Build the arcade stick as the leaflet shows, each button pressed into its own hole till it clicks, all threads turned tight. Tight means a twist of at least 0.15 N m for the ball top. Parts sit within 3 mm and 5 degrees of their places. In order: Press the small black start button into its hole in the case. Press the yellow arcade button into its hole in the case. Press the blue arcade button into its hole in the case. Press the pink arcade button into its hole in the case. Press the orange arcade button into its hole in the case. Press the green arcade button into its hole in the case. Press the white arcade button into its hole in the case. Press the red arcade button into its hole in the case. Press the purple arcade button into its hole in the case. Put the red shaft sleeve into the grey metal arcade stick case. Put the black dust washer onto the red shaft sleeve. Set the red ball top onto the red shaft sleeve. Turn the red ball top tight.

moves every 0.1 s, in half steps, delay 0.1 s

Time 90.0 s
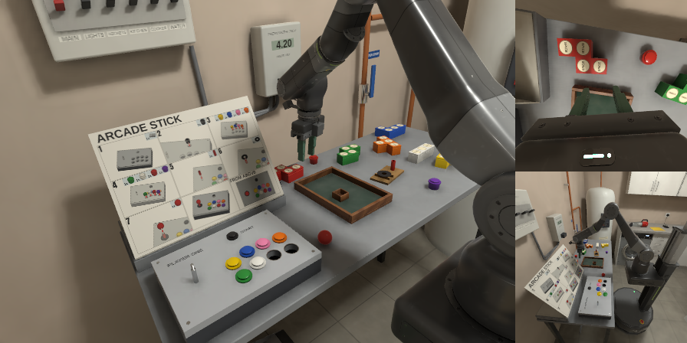C527 R530607473493600506569501572043e552490400

R535506592503474501500
R531510580503476503500
R527514567503478503500
R521520552503482501500
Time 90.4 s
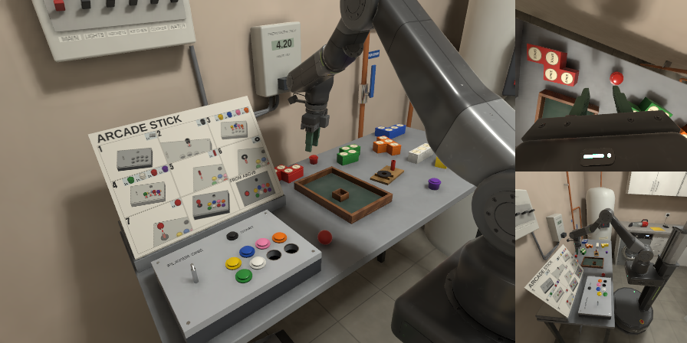C527 R538609495490599506552500586043e556501412

R514524540501490502500
R506528521
R502526506502500499500
R501514497
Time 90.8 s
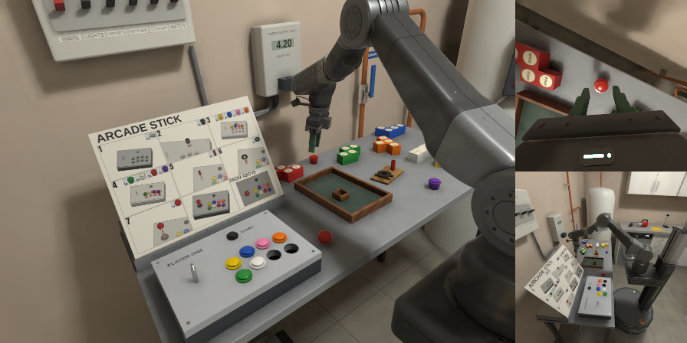C527 R541614502489599505546501589043e557510419

hold
hold
R499500498
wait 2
R498500496
hold
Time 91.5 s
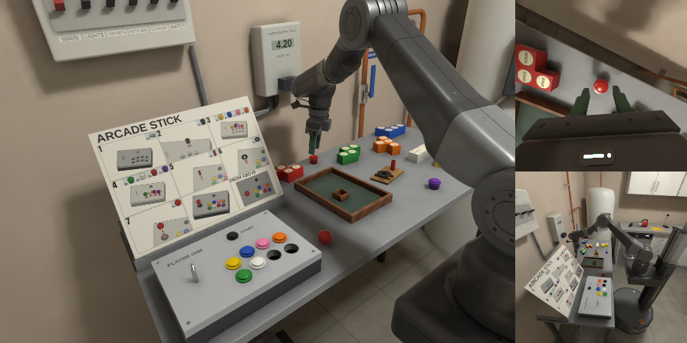C527 R541615502489599506546500589043e557511419

R498500496
hold
R499500498
hold
R499508498
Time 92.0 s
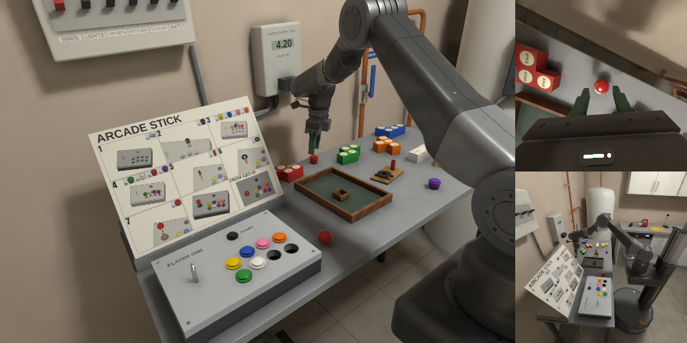C527 R541615502489599506546500589043e557510419

R499520498
R500526500
R502524499
R501518497
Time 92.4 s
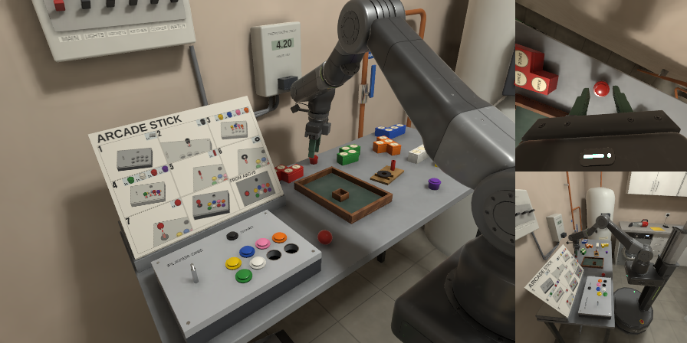C527 R541619502489599506546500589043e557512420

R500514496
R499510498
hold
hold
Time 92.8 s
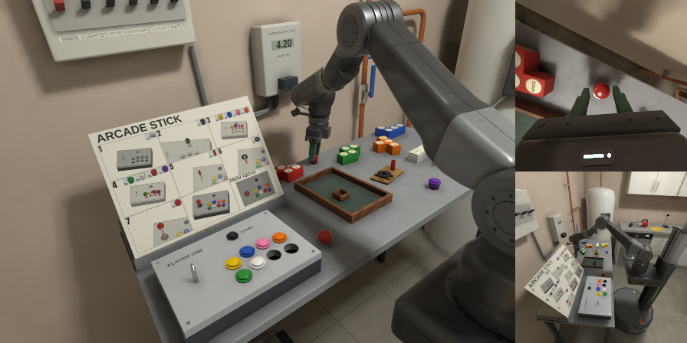C527 R541622502489599506546500589043e556514421

hold
hold
R499500498500500500460
R499500498500500500460
R501502497500500500460
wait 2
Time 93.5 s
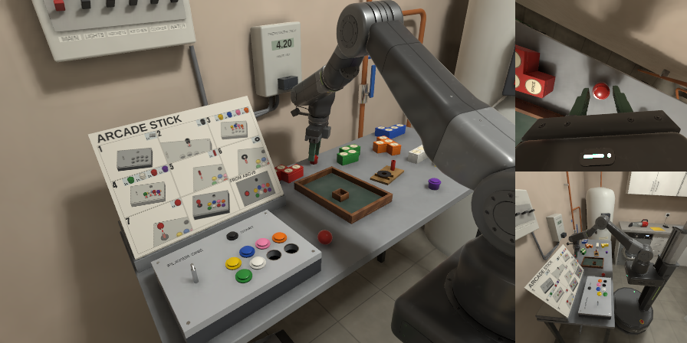C527 R541622502489599506546500589043e556514421

hold
hold
hold
R499500498500500500465
hold
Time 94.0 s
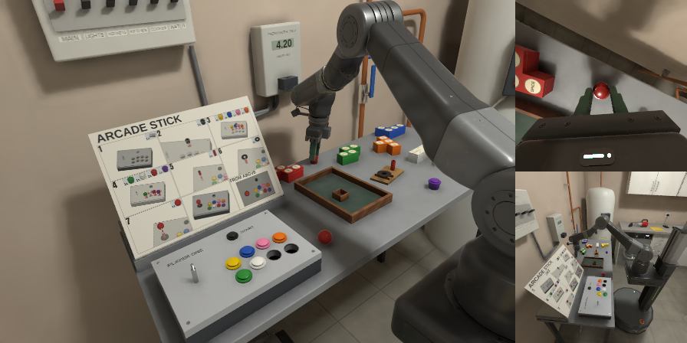C527 R541622502489599505546500589032e556514421

R499494498
R499474498
R500452494
R494434479500498500500
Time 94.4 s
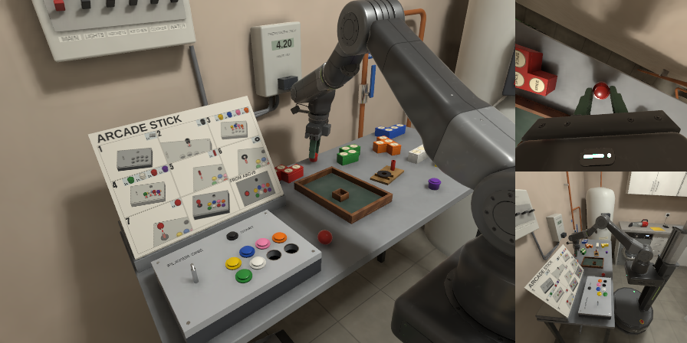C527 R541618502489599505546500589032e557513421

R488426460
R478436431500496500500
R472456410500494500500
R467478397500494500500
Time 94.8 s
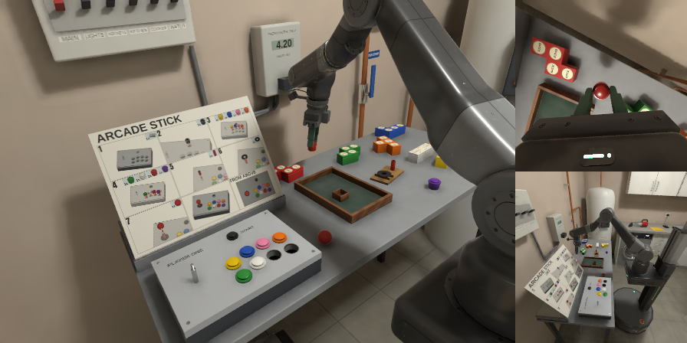C527 R538605494489599506544500590032e557500412

R465490393498494501500
R465496393498494501500
R466498395500494500500
R467498392500494500500
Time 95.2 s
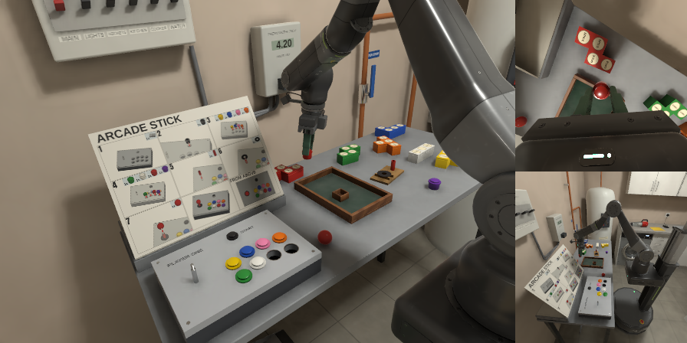C527 R530602469488599505540500592032e554487397

R467498392500494500500
R467498392498494501500
R465500393497494499500
R466500395500494500500
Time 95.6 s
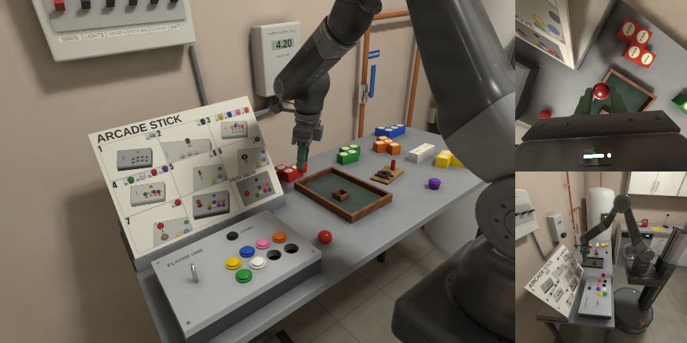C527 R522601445488599505536500593032e552478384

R468498394500494500500
R468498394498494501500
R468500394498494501500
R468500394500494500500
